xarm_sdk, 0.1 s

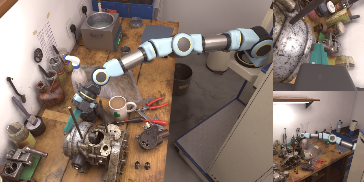R 1083 -281 171, 81 23 -54, 58 -46 67, 0. Camera 1115 255 944, -36 -53 -77, -82 57 -1
arm.set_servo_cartesian([1083.1, -281.2, 170.6, 128.8, -30.5, 83.8])
arm.set_gripper_position(0)

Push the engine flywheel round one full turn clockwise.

arm.set_servo_cartesian([1069.5, -293.5, 160.4, 131.6, -27.9, 83.8])
